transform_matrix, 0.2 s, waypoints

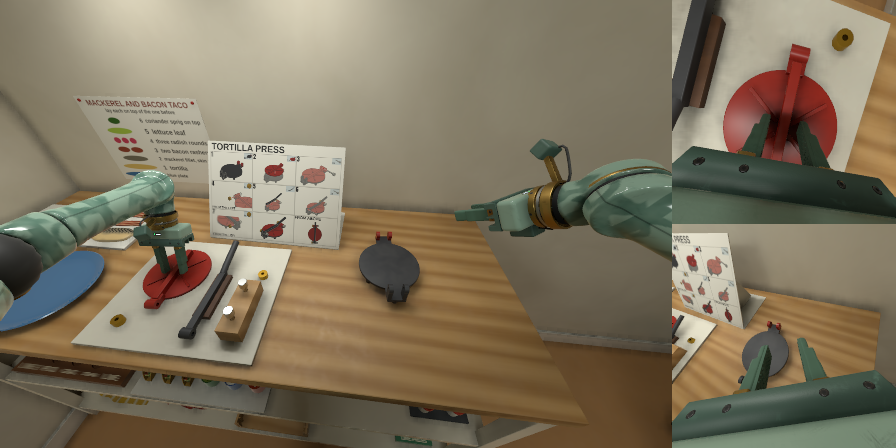R 573 -178 238, 63 47 -62, 61 -80 1, 38. L 462 513 37, -34 -6 -94, -15 99 -1, 38. Base. Head 11 40. Camera 152 16 518, 76 15 -64, 19 -98 0
right matrix: 0.488 0.606 0.628 0.573 0.377 -0.796 0.474 -0.178 0.787 0.005 -0.617 0.238; gripper: 0.038
left matrix: -0.929 -0.147 -0.339 0.462 -0.136 0.989 -0.056 0.513 0.344 -0.006 -0.939 0.037; gripper: 0.038
base: 0.000 0.000 0.000
head: 0.192 0.690

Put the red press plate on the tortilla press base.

left matrix: -0.928 -0.147 -0.341 0.463 -0.139 0.989 -0.048 0.513 0.345 0.002 -0.939 0.036; gripper: 0.000
head: 0.190 0.691
